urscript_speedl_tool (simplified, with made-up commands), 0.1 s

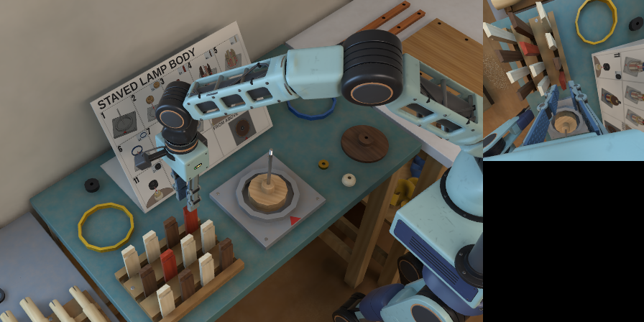R -104 1074 749, 0 100 0, -66 0 75, 26. Base. Camera 2028, 1 78 62, 100 -1 0

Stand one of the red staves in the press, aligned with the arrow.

speedl(in_tool([0.000, 0.000, 0.000, 0.00, 0.00, 0.00]), a=5)
rq_move(214)
set_base([0.000, 0.000, 0.00])
